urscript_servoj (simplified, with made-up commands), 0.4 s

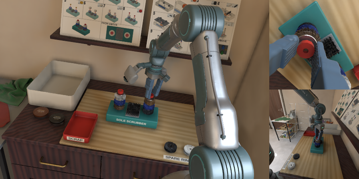R joints -12 40 91 4 50 -25, 616 140 175, -2 5 -100, -56 82 5, 27. Torso joints 329. Camera -409 270 855, 84 -5 -54, 1 -99 11
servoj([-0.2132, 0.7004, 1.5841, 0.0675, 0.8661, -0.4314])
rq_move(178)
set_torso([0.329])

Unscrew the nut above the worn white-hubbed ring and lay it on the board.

servoj([-0.2144, 0.6996, 1.5857, 0.0173, 0.8940, -1.2952])
rq_move(254)
